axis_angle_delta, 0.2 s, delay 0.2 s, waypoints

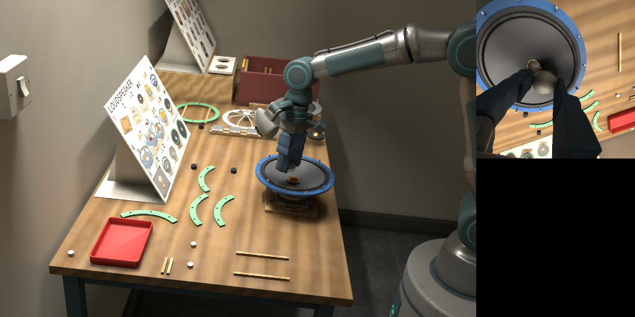R 528 42 125, 2 12 -99, 25 96 12, 39. Base. Camera 185 1121 762, 35 -80 -49, -90 -44 8

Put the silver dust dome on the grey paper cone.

position: -1.2 -2.3 -1.6; rotation: -0.69 0.28 -0.67 0.7; gripper: 3.4
base: 0.0 0.0 0.0
